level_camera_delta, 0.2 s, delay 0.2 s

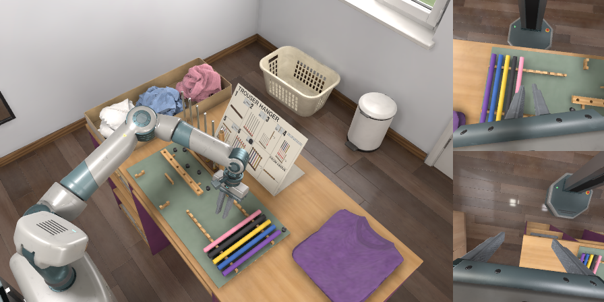R 119 1130 153, 0 100 0, -62 0 79, 128. L -17 1305 757, -20 96 -21, -80 -4 60, 20. Base. Camera 1442, 0 78 63, 100 0 0

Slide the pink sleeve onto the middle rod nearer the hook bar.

R500500500 L500570450492529501500 B500500500
